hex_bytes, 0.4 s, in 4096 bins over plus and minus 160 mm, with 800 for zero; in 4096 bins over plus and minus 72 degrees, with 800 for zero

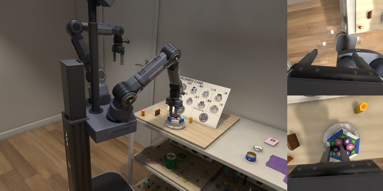R 237 687 1422, 1 100 0, 73 0 -68, 29. L -177 376 1662, 0 100 0, 56 0 -83, 110. Base. Camera 776, 1 36 93, 100 -4 0

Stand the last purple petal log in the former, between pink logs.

7F88058027FB7FE80099D800800800800800800000800800800
